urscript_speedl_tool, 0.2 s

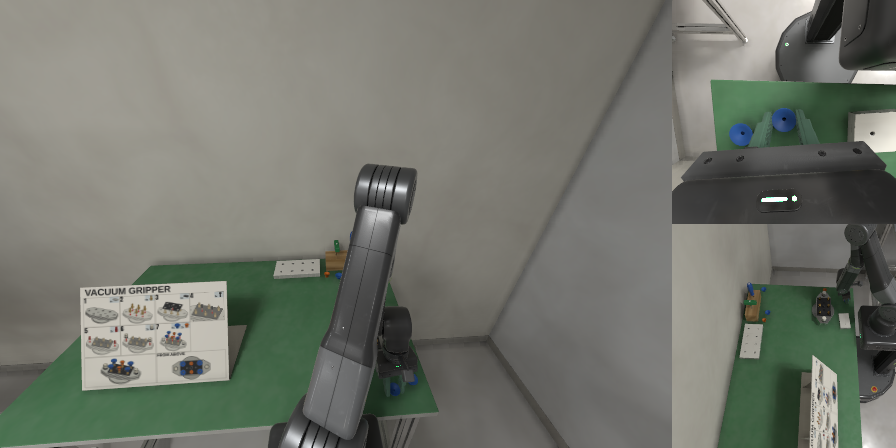R 167 728 332, 4 97 -25, -98 0 -18, 32. Base. Camera 1601, 0 49 87, 100 0 0

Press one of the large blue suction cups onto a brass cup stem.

speedl(in_tool([0.012, -0.002, -0.039, -0.01, 0.02, 0.00]), a=5)
rq_move(203)
set_base([0.000, 0.000, 0.00])
